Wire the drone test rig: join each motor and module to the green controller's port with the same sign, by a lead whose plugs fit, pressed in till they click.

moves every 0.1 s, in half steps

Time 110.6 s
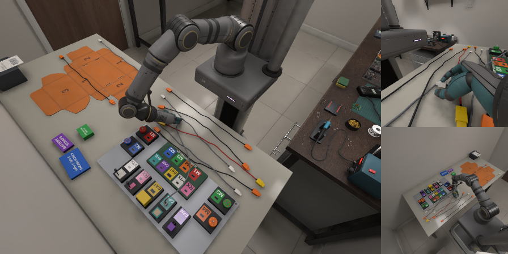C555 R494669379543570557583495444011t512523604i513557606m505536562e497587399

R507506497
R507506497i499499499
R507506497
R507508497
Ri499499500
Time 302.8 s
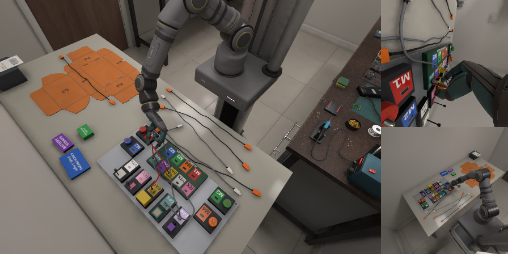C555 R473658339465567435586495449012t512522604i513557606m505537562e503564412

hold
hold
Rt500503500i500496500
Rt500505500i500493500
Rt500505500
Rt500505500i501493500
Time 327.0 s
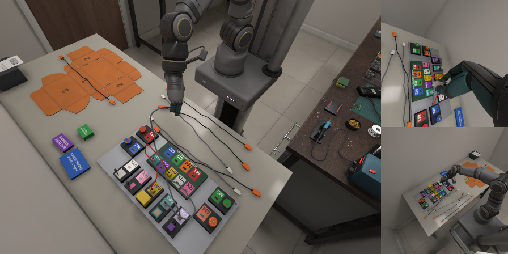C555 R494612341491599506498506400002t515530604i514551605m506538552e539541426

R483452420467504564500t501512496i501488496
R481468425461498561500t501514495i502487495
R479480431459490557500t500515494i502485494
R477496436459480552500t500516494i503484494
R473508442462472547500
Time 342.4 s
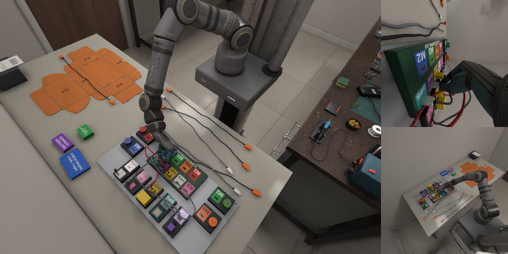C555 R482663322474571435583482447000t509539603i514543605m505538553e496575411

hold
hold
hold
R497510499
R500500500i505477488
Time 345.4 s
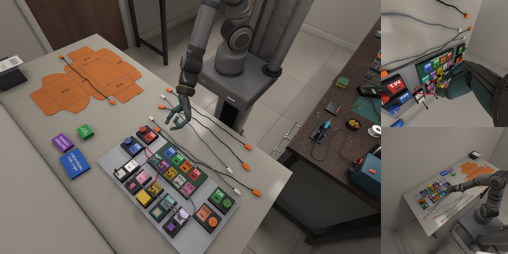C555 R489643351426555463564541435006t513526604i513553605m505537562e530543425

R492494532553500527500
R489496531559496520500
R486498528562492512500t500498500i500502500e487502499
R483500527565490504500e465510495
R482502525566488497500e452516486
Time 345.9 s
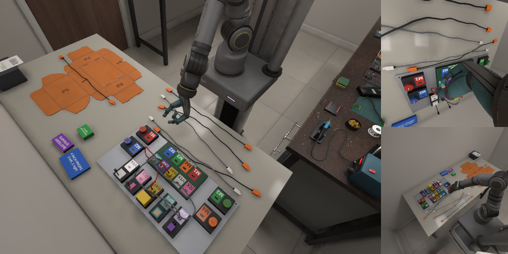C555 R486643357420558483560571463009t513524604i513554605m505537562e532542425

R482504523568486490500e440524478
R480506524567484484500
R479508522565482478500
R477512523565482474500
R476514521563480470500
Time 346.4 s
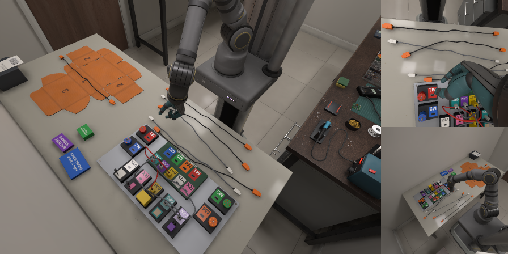C555 R483645363430571505571570506009t513524604i513555605m505537562e519549419

R474518520562480467500
R474522520560480463500
R473526518559480459500
R473530518556478458500
R472536516555478456500
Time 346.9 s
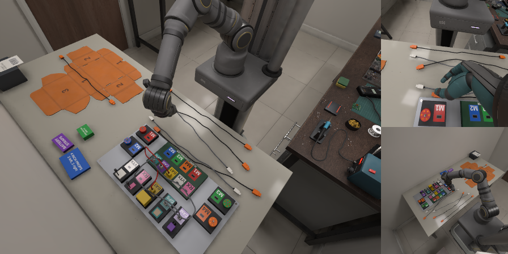C555 R478650367450582528583537542009t513524604i513555605m505537562e505566407

R474542516552480458500
R475548513551482461500
R479552511542486466500
R482554510532488473500
R488550507521492482500
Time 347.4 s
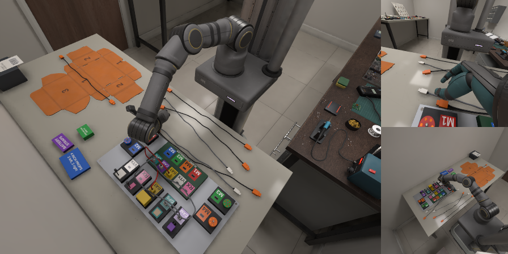C555 R474661370467581549582498558009t513524604i513555605m505537562e500590394

R493542505511496491500
R496528502
R498516501502500499500
hold
hold
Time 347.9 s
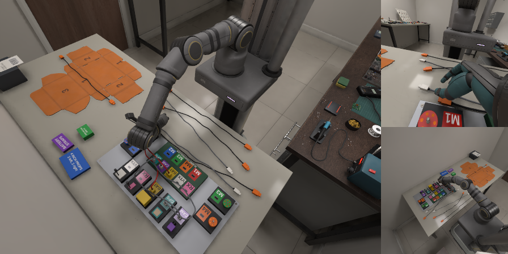C555 R473666370469580552581494558009t513524604i513555605m505537562e501598391

hold
R495502504
R491504510500502500500
R484508518500504500500
R480512524500506500500
R476518526500510500500
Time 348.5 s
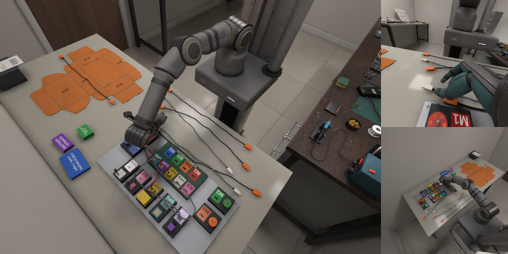C555 R471667373470580552582494556009t513524604i513555605m505537562e500598392

R477520527500510500500
R481524521500510500500
R486524517
R490522511
R494516507
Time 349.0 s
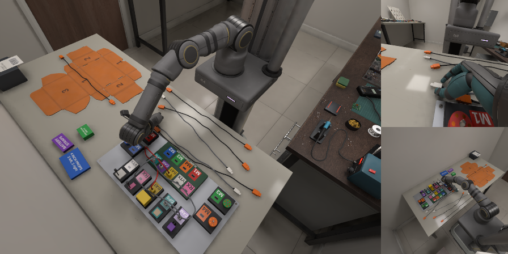C555 R468672377473580554585494552008t514525604i513555605m505537562e498602394

R497510503t499500500
hold
Rt497503500i500497500
hold
Ri500496500
Rt497503500i500496500
Ri500496500
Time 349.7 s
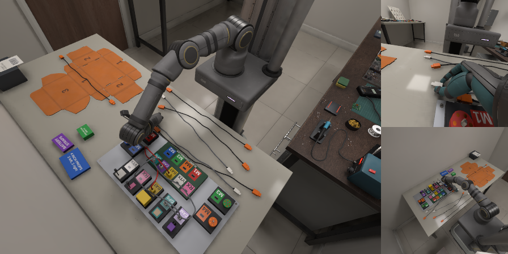C555 R468672377472580554585494552005t516527604i513553605m505537562e498603394

Rt496504500i500495500
Rt497502499i500497499
Rt498509497i502491497m500500498
Rt499515494i503485494m500500497
Rt499517493i503484493
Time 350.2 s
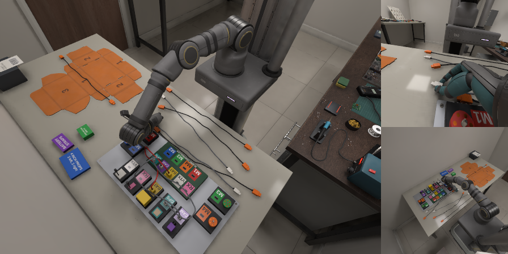C555 R468672377472580554585494552002t516529604i514550605m505537561e498603394

Rt498516494i502484493m500500497
hold
Ri501484494m500500497
hold
hold
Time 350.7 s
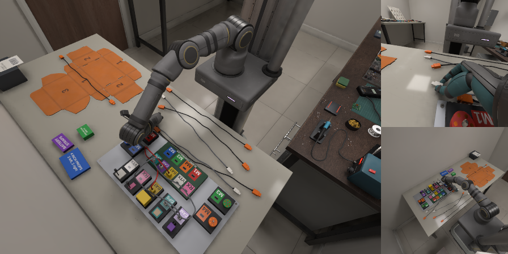C555 R467672377472580554585494552001t516529604i513549605m505537557e498603394

Ri503485494m500500498
R500504500
R498492501497502503500
R498472501496506506500m500500498
R498436496489510516500
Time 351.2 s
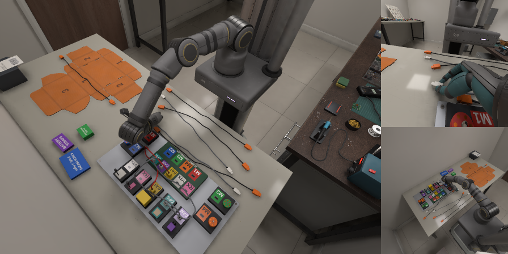C555 R467670377472580553586497551001t515529604i515549605m505537554e498601395

R500404489481516526500t500511496i500490496m500501498
R502386480472520536500t500506498i499494498e501374548
R503384471464524542500t501506498
R503396462459524546500i501493498
R504410455455524548500
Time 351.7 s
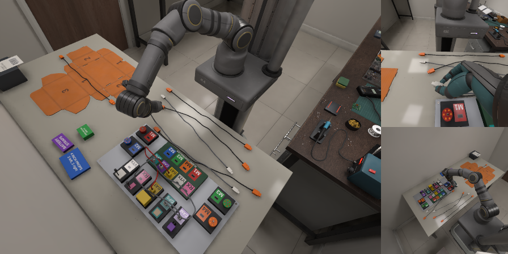C555 R467648371456580540589531534003t515529604i513550605m505538553e499577403

R503424451455524548500
R502436449453526548500
R501446447453526547500
R500454445453524547500
R500462445450524546500
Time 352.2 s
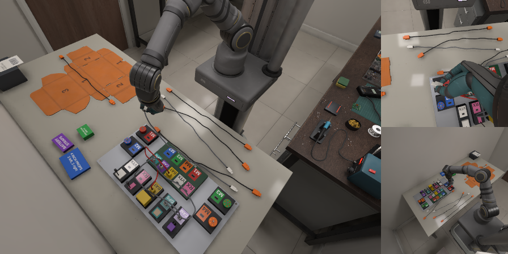C555 R467635360435572524574567502003t515529604i513550605m505538553e508560411

R500470444449522544500
R500476444446520541500
R499482442444518537500
R497490442441518534500t501508498i502491497
R496496445439516531500t501510497i502489496
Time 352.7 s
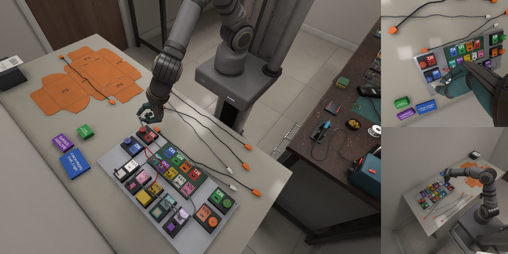C555 R466631347418557510550578462002t515529604i513550605m505538553e518551415

R495502448438510523500t501512497i502488496
R496506450439504515500t501514495i502487495
R495512454441498506500t501515494i502485494
R494516457444494500500t501515494i502484494
R494520461447488493500i503484494
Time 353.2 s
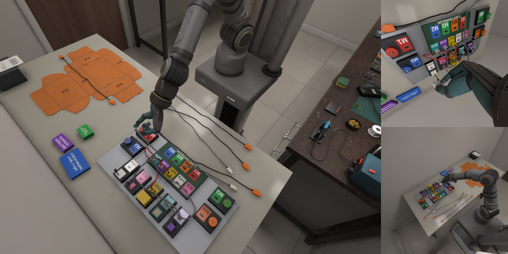C555 R464633336414549489542559431001t516530604i513550605m505538553e523548415

R495524463448482485500
R494530466449476478500e484516479
R492534466449472474500e460528483
R491542465452468469500
R492552462456466464500
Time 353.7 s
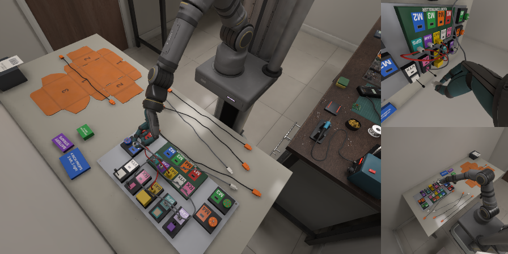C555 R464640328427553456562524425001t516530604i514550605m505538553e519552411

R493568459465466459500
R496580456475466458500
R504588453486474467500
R511588450494484481500t500512496i501486495
R513568451496492491500t500507498i501491497
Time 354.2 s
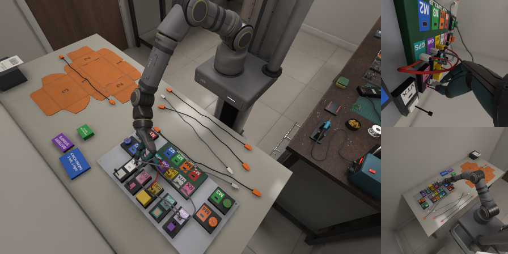C555 R465657317451560437578497437002t516530604i513550605m505538553e502570405

R513542455t497507498
R506520469t497507498i501492498
R505508481
hold
hold
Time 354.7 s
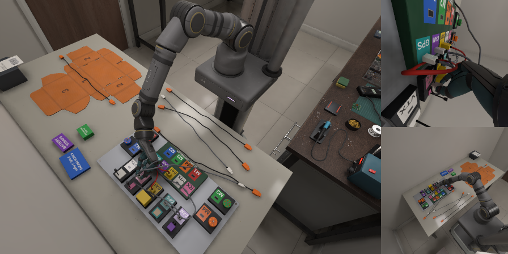C555 R466661312452560436578496438003t514529604i513550606m505538552e501577400

hold
hold
hold
hold
hold
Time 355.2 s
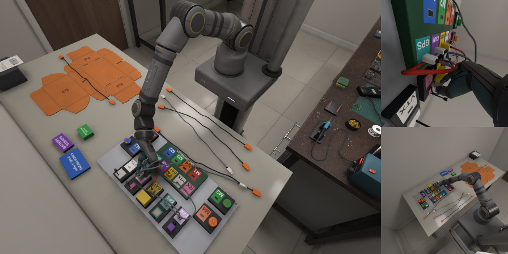C555 R466661312452560436578496438003t513529604i513550606m505538552e501577400

hold
hold
hold
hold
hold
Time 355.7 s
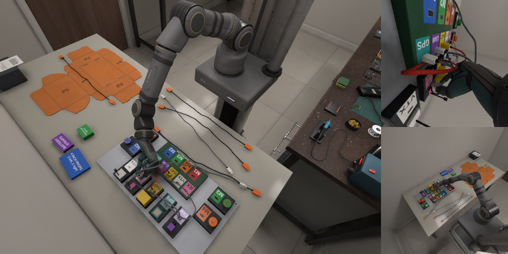C555 R466661312452560436578496438003t513529604i513550606m505538552e501577400

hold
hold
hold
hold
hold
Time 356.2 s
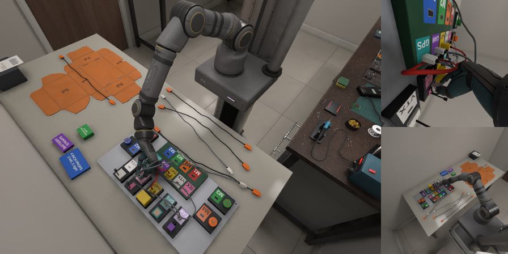C555 R466661312452560436578496438003t513529604i513550606m505538552e501577400

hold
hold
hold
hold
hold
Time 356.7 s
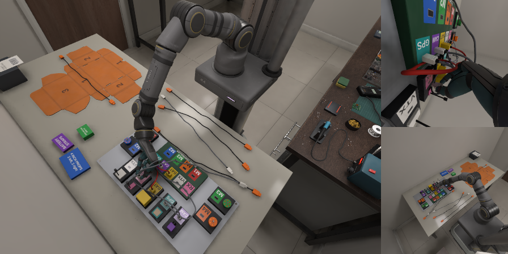C555 R466661312452560436578496438003t513529604i513550606m505538552e501577400

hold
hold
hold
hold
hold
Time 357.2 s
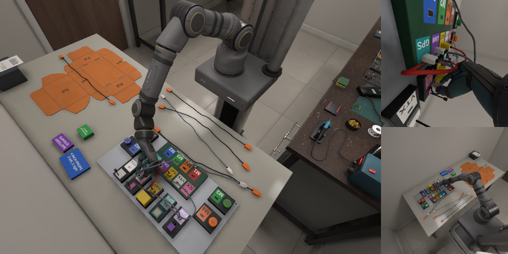C555 R466661312452560436578496438003t513529604i513550606m505538552e501577400

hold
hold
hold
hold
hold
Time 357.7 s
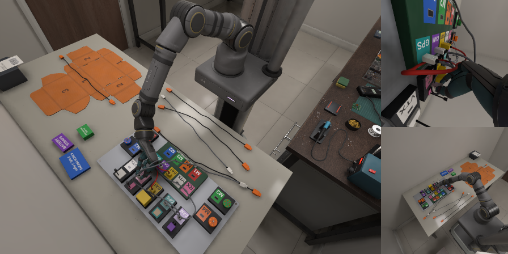C555 R466661312452560436578496438003t513529604i513550606m505538552e501577400

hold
R498498501501498493500
R498498501504498485500
R498500501506496480500
R499502503506496480500
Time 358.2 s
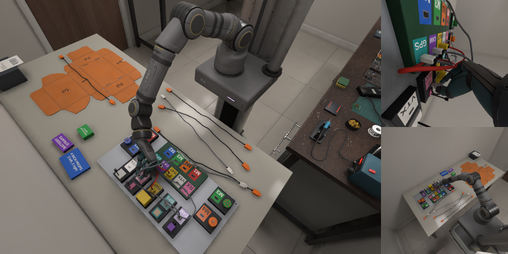C555 R466661312458565436579491439003t513529604i513550606m505538552e501578400

R501506502504498485500
R501506502
R500506500
R498506501499500498500
R498508501497502497500
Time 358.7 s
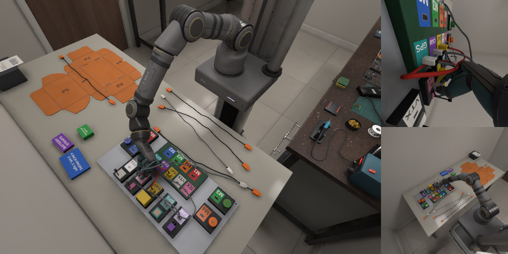C555 R466663312462568437579488439003t513529604i513550606m505538552e501579399

R498508501496504495500
hold
Rt501509498i502490497
R498504501t501511497i502488496
Rt501513496i502487495
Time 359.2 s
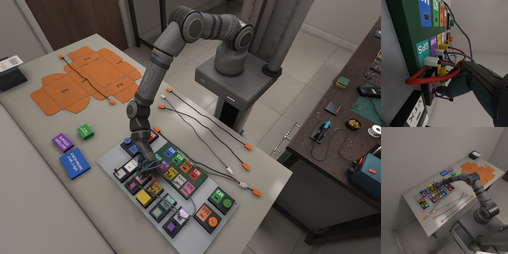C555 R466663312462567436577485438002t512529604i513550606m505538552e500580399

Rt501515495i502485494
Rt502516494i503483493
Rt502518493i503482493
hold
R497504499500504500500t503523490i504477489
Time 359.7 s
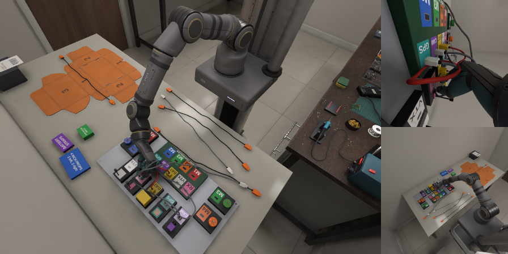C555 R466664312462567436577485438001t512530604i513550605m505538552e500581399

R497508499498508501500t504524489i505475488
R496512500497510499500
R493514503493510494500
R491514504492506492500
R492514506492504491500
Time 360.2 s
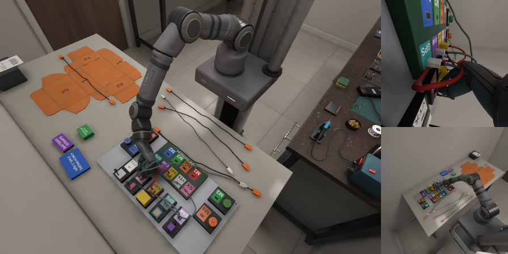C555 R466665312461566436573480435000t510532603i513551606m505538552e499581400

R491512504
R493510503
R494508501503500501500
R497508499507500506500
R497510499508500508500
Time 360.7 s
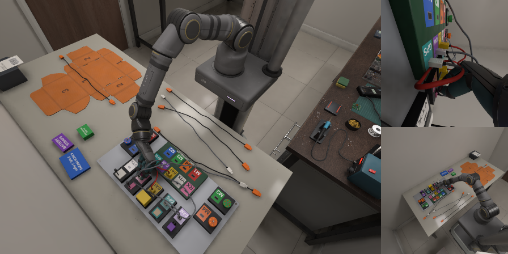C555 R466665312461566435573479435000t510532603i513551606m505538552e498582401

R497510499
R496510500503502501500
R493510503498502496500
R493510503498502494500
R493510503498500496500
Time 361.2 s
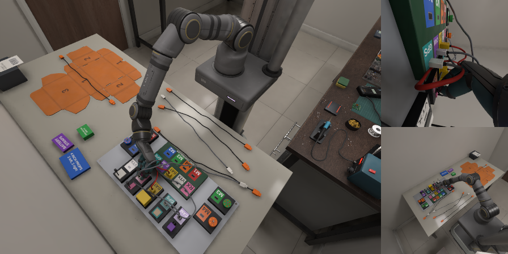C555 R466665312461566435572479435000t510532603i513551606m505538552e498582401

R494510501500500500500
R496510500503500503500
R496510500504500505500
hold
R496508500503500503500
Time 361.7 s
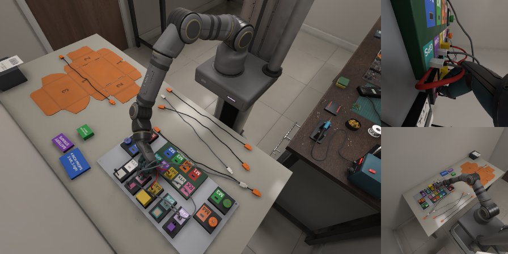C555 R466665312460566436573480435000t510532603i513551606m505538552e498582400

hold
hold
hold
R495508498
R498506496
R499504494
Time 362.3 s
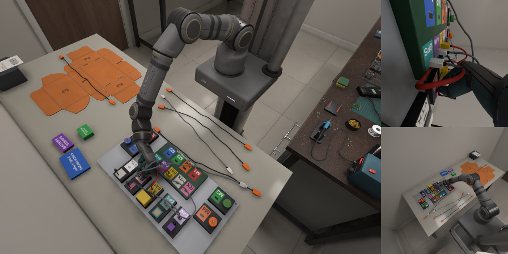C555 R466665312460566436573481435000t510532603i513551606m505538552e498582400

R499502494
R499502494t505515494i504480492m500500502
Rt504502499i501494497m500499505
Rt503492501i500504499m500497507
Rt503492501i500505500m500499507
